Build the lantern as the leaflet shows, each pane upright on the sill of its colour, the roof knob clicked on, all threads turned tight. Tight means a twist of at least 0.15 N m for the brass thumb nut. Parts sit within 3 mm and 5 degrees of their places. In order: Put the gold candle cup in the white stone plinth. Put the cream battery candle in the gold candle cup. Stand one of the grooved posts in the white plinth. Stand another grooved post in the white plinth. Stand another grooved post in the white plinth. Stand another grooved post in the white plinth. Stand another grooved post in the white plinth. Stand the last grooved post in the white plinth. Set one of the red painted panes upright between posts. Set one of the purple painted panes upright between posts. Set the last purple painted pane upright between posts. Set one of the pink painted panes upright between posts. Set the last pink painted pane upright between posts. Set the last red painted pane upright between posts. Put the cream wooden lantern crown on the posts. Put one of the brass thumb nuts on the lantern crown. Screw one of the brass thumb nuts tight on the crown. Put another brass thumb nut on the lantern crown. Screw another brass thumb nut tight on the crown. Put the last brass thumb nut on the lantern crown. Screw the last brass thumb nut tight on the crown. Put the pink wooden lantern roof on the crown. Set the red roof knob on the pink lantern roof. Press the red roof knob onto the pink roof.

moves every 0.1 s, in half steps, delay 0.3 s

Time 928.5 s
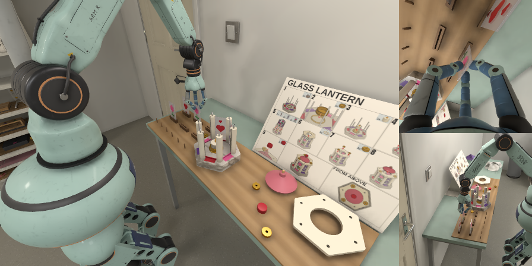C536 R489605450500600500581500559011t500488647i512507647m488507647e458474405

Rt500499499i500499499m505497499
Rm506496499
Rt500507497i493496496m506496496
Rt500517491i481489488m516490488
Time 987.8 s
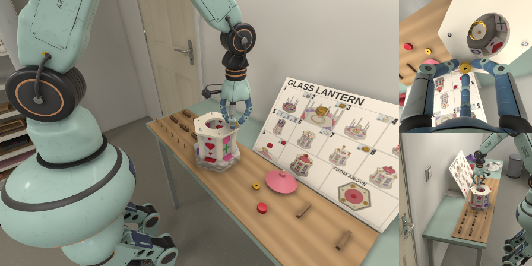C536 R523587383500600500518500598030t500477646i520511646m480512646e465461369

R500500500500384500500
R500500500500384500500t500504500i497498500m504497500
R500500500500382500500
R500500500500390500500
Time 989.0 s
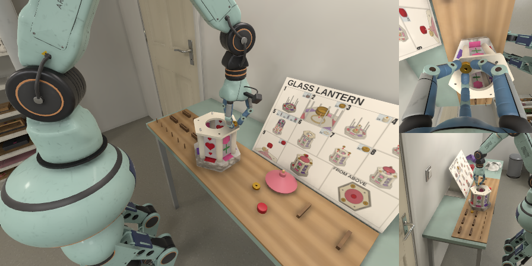C536 R523587383500600500400500498020t500483646i516509646m484508646e465461370

R500500500500606500500
R499500498500616500500t500509496i486493493m513492493
R499500498501618502500t500511495i485493492m515491492
R500498500501618502500i484493492
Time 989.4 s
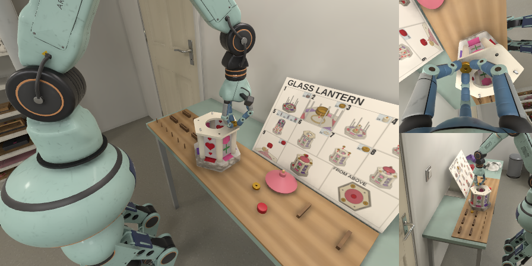C536 R524587383500600500411500545019t500483646i516508646m485509646e465461370

R500498500500618500500
R498500501500618500500
R498500501500618500500
R500500500500618500500
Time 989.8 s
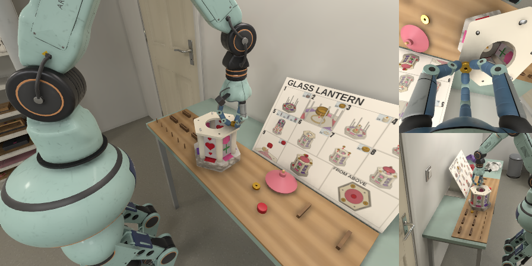C536 R524587383500600500480500598019t500483646i516508646m485508646e465462370

R500498500500618500500
R498498501500618500500
R498500501500618500500
R501500502500618500500
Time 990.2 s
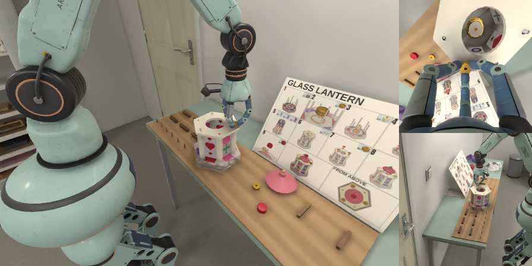C536 R523587383500600500564500576019t500483646i516508646m485508646e465461370

R501500502500618500500
R501500502502618499500
R501500502502620499500
R501498502500620500500
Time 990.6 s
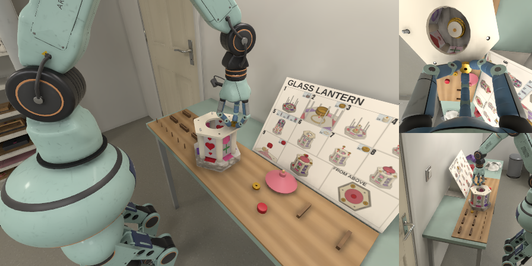C536 R523587383500600499600500509019t500483646i516508646m485508646e465462370

R501500502500618500500
R501500502500618500500
R502498499500620500500
R502500499500618500500
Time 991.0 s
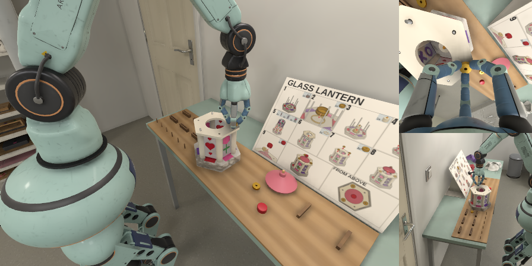C536 R523587383499600500561500420018t500483646i515508646m485508646e465462370

R503500501499618498500
R502500499499618498500
R502500499500618500500t500506497i492496496m508495496
R502500499500618500500t500501500i500499500m501500500
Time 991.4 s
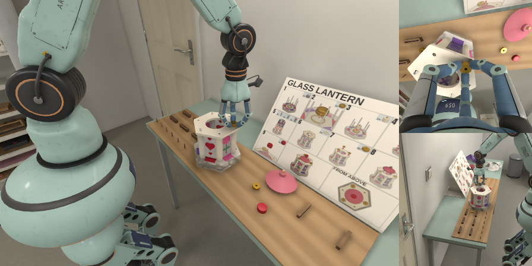C536 R523587383499600500475500403019t500483646i515508646m485508646e465462370

R502500499500564500500t500498500i502501500m498501500
R500500500500468500500t500496500i503502500m497502500
R500500500500404500500i503502500
R500500500500384500500i502501500
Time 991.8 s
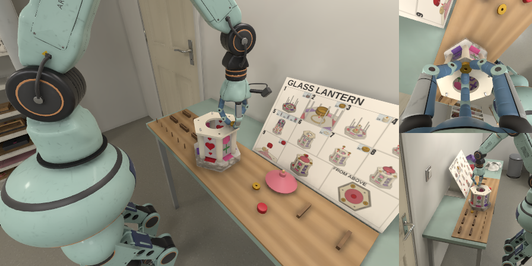C536 R523587383500600500416500446022t500482646i517509646m483509647e466462370

R500500500500382500500t500498500m498501500
R500500500500382500500
R500500500500382500500i501501500m499501500
R500500500500382500500t500499501
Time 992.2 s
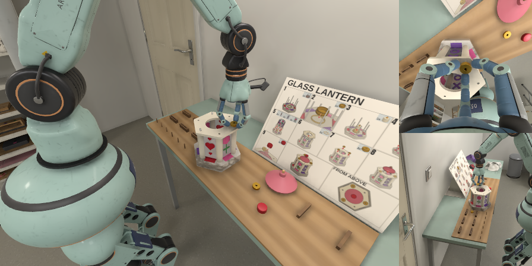C536 R523587383500600500481500402028t500479646i519511646m481510647e466462370

R500500500500382500500
R500500500500384500500
R500500500500384500500
R500500500500382500500
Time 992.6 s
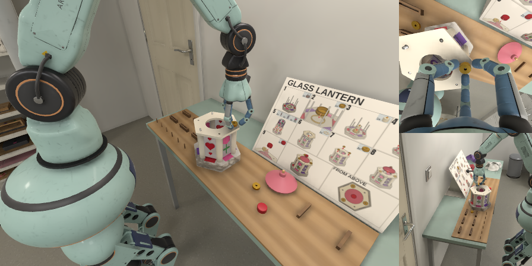C536 R524587383500600500557500418030t500477646i520511646m480511647e465462370

R500500500500380500500
R500500500500382500500
R500500500500382500500
R500500500500382500500
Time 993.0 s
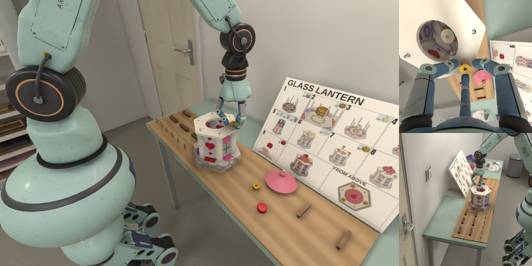C536 R523587383500600500600500504030t500477647i520512646m480511647e465461370

R500500500498382501500
R500500500498382501500
R500500500500380500500
R500500500500382500500
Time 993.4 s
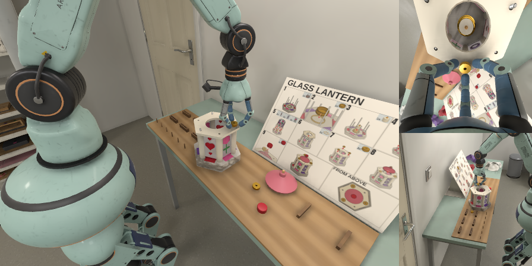C536 R523587383500600500568500573030t500477647i520512646m480511647e465461369

R500500500500382500500
R500500500500384500500
R500500500500384500500
R500500500500382500500
